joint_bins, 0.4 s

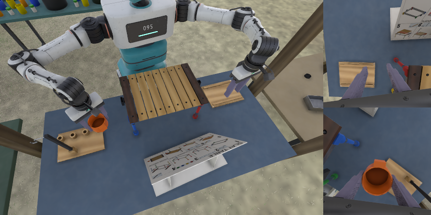R joints 82 72 -72 110 91 -101 17, 409 -366 198, 0 0 -100, 36 -93 0, 76. L joints 98 41 -83 76 93 -104 39, 542 276 264, 0 0 -100, 6 -100 0, 56. Torso joints 387. Base. Camera 795 -232 854, -45 23 -86, 41 91 3

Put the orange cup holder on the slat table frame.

133 127 134 142 136 119 102 138 128 128 128 128 128 128 128 111 128 128 128 128
